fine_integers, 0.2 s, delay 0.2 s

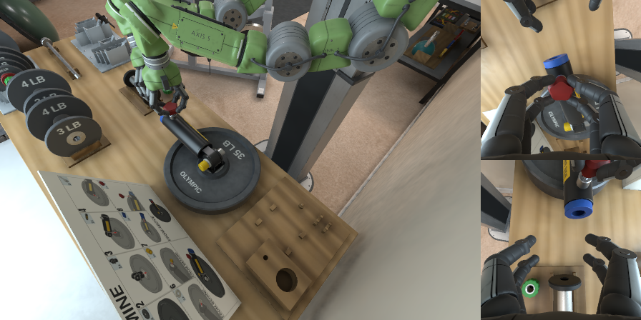R 436 -231 94, -2 53 -85, 98 19 9, 76, tips 18 -46 147, 18 46 147, -18 46 147, -18 -46 147. L 455 -106 143, -2 0 -100, -99 16 2, 17, tips 19 16 145, 18 -16 145, -18 -16 145, -18 17 145. Base. Camera 596 405 653, -35 -41 -84, -82 56 7
43634,-23100,9380,-16969,-21205,-5845,7619,1844,-4610,14656,1842,4609,14668,-1842,4617,14674,-1842,-4606,14664,45490,-10554,14269,20290,-23826,-225,1671,1884,1638,14486,1842,-1633,14521,-1842,-1635,14532,-1842,1701,14512,0,0,0

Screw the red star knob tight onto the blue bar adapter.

43686,-23110,9393,-16960,-21205,-5848,7638,1844,-4584,14653,1842,4570,14669,-1842,4582,14674,-1842,-4587,14669,45339,-10472,14083,8065,-30151,-283,200,1745,-783,13276,2242,1971,12424,-1442,2066,12236,-1442,-1998,12311,1,-3,-4
